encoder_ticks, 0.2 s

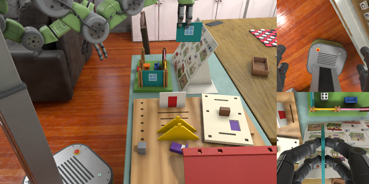R joints 12 43 58 15 110 159 55, 629 -321 332, -1 0 -100, 73 68 -1, 0, tips 19 -7 147, 18 9 146, -18 8 147, -18 -8 146. L joints -13 -37 75 75 120 148 -128, 400 123 127, 0 0 -100, 17 -98 0, 126, tips 18 74 147, 18 -74 147, -18 -74 147, -18 74 147. Torso joints 703. Base. Camera -244 -920 679, 56 60 -57, 71 -70 -4
2190,2535,2708,2224,3300,3856,2674,0,19,-7,147,18,9,146,-18,8,147,-18,-8,146,1901,1630,2896,2904,3408,3738,596,126,18,74,147,18,-74,147,-18,-74,147,-18,74,147,703,0,0,2048

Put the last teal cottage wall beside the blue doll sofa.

2128,2589,2618,2255,3336,3817,2776,0,19,11,137,18,-15,133,-18,-16,133,-18,16,133,1901,1626,2901,2899,3414,3731,601,126,18,74,147,18,-74,147,-18,-74,147,-18,74,147,704,0,0,2048
